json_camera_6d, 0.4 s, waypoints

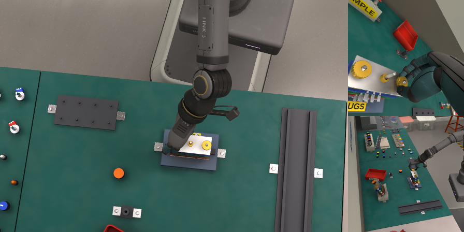R 7 58 1247, -11 17 98, -57 80 -20, 15, tips 9 30 103, 19 56 105, 4 58 105. Base. Camera 1344, -1 -21 -98
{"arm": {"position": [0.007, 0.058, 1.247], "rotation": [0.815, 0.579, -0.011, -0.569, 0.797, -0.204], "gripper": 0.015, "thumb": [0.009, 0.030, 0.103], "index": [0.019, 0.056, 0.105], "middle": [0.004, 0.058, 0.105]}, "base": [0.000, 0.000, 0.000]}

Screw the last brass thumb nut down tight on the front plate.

{"arm": {"position": [0.005, 0.061, 1.246], "rotation": [0.806, 0.592, -0.006, -0.582, 0.790, -0.196], "gripper": 0.001, "thumb": [0.012, 0.035, 0.101], "index": [0.018, 0.051, 0.104], "middle": [0.004, 0.055, 0.104]}, "base": [0.000, 0.000, 0.000]}
